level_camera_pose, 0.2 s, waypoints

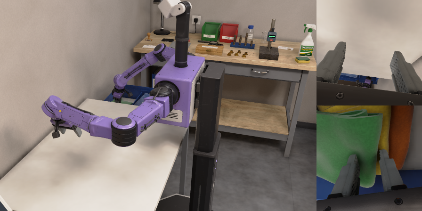R -264 1082 2104, -14 96 23, -30 18 -94, 33. L -381 822 1316, 14 86 48, -96 0 29, 71. Base. Camera 1159, 1 46 89, 100 -2 0
R434770776486596523470518406033 L405705579514586548404500529071 B500500500

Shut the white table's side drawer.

R434771775485597520470515406044
